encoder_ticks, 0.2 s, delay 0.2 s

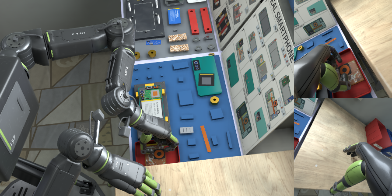R joints 99 43 -68 110 -108 98 -119, 491 -155 175, 0 0 -100, 100 0 0, 96, tips 15 -12 123, 21 106 124, 4 106 125, -13 107 122, -28 104 102. L joints 83 29 -82 111 48 -88 101, 507 44 15, 6 -26 -97, -96 -28 2, 19, tips 16 -22 106, 17 -69 107, 6 -44 73, -10 -40 65, -21 -39 59. Torso joints 261. Base. Camera 740 -680 1264, -20 58 -79, 97 20 -9
3178,2540,1273,3296,817,3165,699,96,15,-12,123,21,106,124,4,106,125,-13,107,122,-28,104,102,2998,2379,1117,3314,2599,1045,3197,19,16,-22,106,17,-69,107,6,-44,73,-10,-40,65,-21,-39,59,261,0,0,2048

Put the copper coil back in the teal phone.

3178,2540,1273,3296,817,3165,699,96,15,-12,123,21,106,124,4,106,125,-13,107,122,-28,104,102,2991,2380,1114,3317,2592,1052,3196,21,17,-21,106,16,-72,108,6,-44,74,-10,-41,66,-21,-39,59,261,0,0,2048
